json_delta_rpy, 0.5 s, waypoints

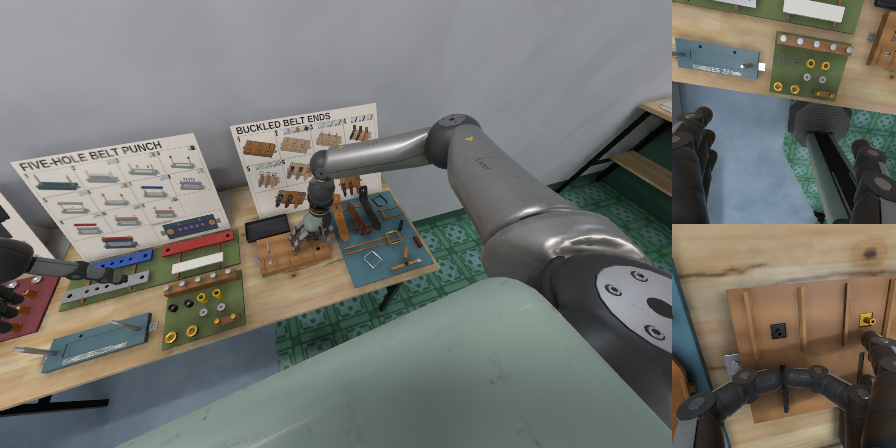R 539 -116 33, -2 16 -99, 8 98 16, 0, tips 0 -10 129, 23 78 145, 0 6 130, -23 81 144. L 399 339 347, 0 0 -100, 0 -100 0, 126, tips 0 76 145, 23 -74 147, 0 -74 147, -23 -74 147. Base. Head -22 54. Camera 123 -26 707, 54 -22 -81, -37 -93 0

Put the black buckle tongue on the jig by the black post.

{"right": {"position": {"x": 1.3, "y": 1.0, "z": -3.3}, "rotation": {"roll": 0.1, "pitch": -1.4, "yaw": 0.0}, "thumb": {"thumb_x": 0.0, "thumb_y": 5.1, "thumb_z": -3.2}, "index": {"index_x": 0.0, "index_y": 0.1, "index_z": -0.1}, "middle": {"middle_x": 0.0, "middle_y": -6.9, "middle_z": -3.3}, "ring": {"ring_x": 0.0, "ring_y": 0.7, "ring_z": -0.7}}, "left": {"position": {"x": 0.2, "y": 0.0, "z": -0.1}, "rotation": {"roll": 0.0, "pitch": -0.1, "yaw": 0.0}}, "base": {"forward": 0.4, "left": 0.0, "turn_left": 0.0}, "head": {"pan": 0.1, "tilt": 0.1}}
